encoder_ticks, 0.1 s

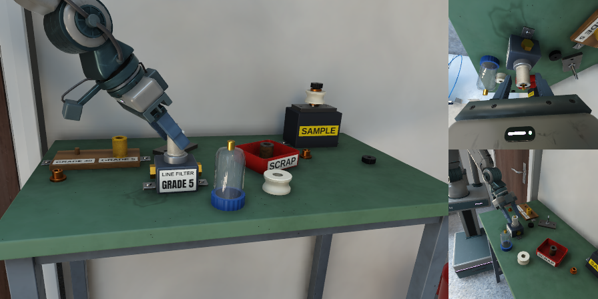R joints -27 25 2 112 -13 4 12, 587 291 94, 55 30 -78, -49 87 0, 50. Torso joints 473. Camera 605 -289 266, 12 94 -32, 99 -11 5
1741,2338,2075,3323,1897,2090,2190,50,473

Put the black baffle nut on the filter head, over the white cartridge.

1743,2331,2078,3316,1898,2108,2189,50,473
